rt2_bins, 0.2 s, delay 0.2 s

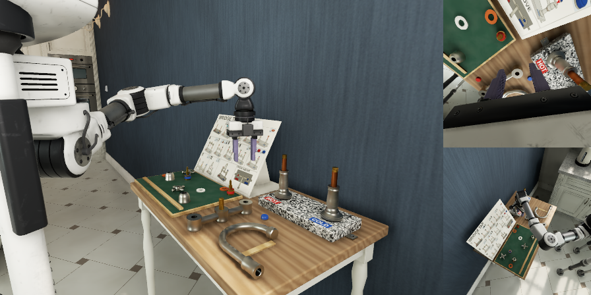R 735 -162 161, 0 0 -100, 71 -71 0, 47. Base. Camera -14 -577 372, 81 55 -20, 56 -83 -1

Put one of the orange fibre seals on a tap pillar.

0 140 157 117 128 128 128 147 128 128 128
